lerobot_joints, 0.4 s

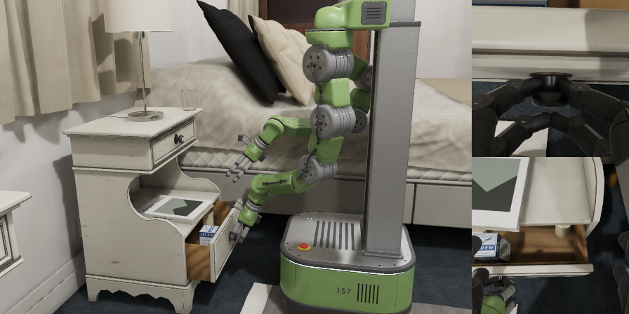R joints -17 -61 68 86 149 64 -87, 448 -134 434, 64 0 -77, 0 -100 0, 126, tips 18 -74 147, 18 74 147, -18 74 147, -18 -74 147. L joints -41 -9 16 63 143 61 -56, 419 0 198, 43 0 -90, 0 -100 0, 8, tips 19 11 144, 18 -13 145, -18 -5 141, -18 5 141. Torso joints 305. Camera 31 1533 968, 23 -94 -26, -97 -24 -2
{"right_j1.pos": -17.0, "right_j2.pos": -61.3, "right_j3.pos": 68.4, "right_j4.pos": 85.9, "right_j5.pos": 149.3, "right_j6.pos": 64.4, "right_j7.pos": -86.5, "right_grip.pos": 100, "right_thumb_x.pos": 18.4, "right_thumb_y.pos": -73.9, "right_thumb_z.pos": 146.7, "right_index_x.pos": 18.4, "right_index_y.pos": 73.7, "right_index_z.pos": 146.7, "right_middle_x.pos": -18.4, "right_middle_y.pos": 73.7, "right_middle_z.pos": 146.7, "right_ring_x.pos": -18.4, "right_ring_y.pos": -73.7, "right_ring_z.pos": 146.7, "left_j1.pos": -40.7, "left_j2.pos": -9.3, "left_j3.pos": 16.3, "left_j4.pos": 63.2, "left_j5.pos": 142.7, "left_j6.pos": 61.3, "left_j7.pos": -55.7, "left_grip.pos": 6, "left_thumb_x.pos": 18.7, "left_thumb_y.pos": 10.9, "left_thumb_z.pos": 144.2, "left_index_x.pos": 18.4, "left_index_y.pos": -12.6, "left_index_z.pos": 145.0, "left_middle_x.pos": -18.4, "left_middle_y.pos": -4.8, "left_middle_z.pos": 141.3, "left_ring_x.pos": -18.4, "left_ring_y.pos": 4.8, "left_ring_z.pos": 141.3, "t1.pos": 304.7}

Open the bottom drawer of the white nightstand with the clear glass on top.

{"right_j1.pos": -17.0, "right_j2.pos": -61.2, "right_j3.pos": 68.4, "right_j4.pos": 85.8, "right_j5.pos": 149.3, "right_j6.pos": 64.4, "right_j7.pos": -86.5, "right_grip.pos": 100, "right_thumb_x.pos": 18.4, "right_thumb_y.pos": -73.8, "right_thumb_z.pos": 146.7, "right_index_x.pos": 18.4, "right_index_y.pos": 73.6, "right_index_z.pos": 146.7, "right_middle_x.pos": -18.4, "right_middle_y.pos": 73.6, "right_middle_z.pos": 146.7, "right_ring_x.pos": -18.4, "right_ring_y.pos": -73.6, "right_ring_z.pos": 146.7, "left_j1.pos": -44.3, "left_j2.pos": -17.4, "left_j3.pos": 21.8, "left_j4.pos": 69.9, "left_j5.pos": 148.6, "left_j6.pos": 77.1, "left_j7.pos": -64.4, "left_grip.pos": 0, "left_thumb_x.pos": 18.1, "left_thumb_y.pos": -12.1, "left_thumb_z.pos": 130.6, "left_index_x.pos": 18.4, "left_index_y.pos": 24.3, "left_index_z.pos": 120.8, "left_middle_x.pos": -18.4, "left_middle_y.pos": 22.5, "left_middle_z.pos": 122.9, "left_ring_x.pos": -18.4, "left_ring_y.pos": -22.5, "left_ring_z.pos": 122.9, "t1.pos": 305.0}
